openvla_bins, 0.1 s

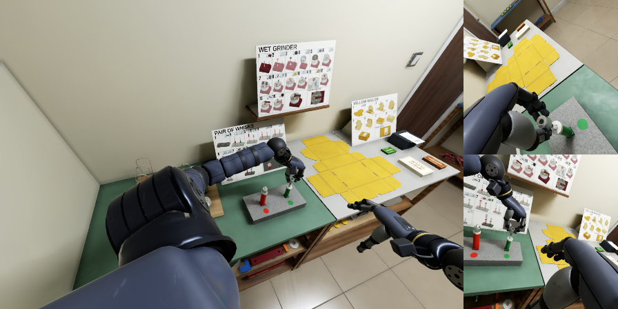R 361 206 506, -24 51 83, 19 -81 56, 96, tips 15 -12 123, 21 106 124, 4 106 125, -13 107 122, -28 104 102. L 266 109 778, 0 75 66, -96 19 -21, 14, tips 16 -33 125, 24 -62 125, 6 -62 125, -11 -43 56, -22 -41 51. Base. Head 61 42. Camera 770, 0 -75 -67

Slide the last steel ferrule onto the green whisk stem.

128 128 128 128 128 128 255 128 128 128 128 128 128 128 128 128 128 128 128 128 128 128 128 129 129 128 128 128 0 128 128 128 128 128 128 128 128 128 128 128 128 128 128 128 128 128 128 128 128
